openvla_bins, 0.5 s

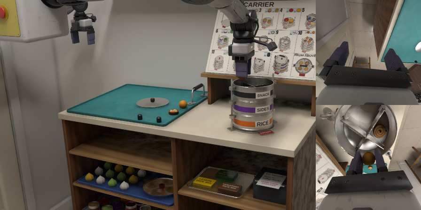R 291 -112 1462, 5 95 29, -43 29 -86, 33. L -354 -304 2044, 6 95 29, 80 13 -58, 94. Base. Camera 532, -5 -95 -29

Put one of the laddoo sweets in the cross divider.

130 147 134 128 128 128 82 128 128 128 128 128 128 255 128 128 128
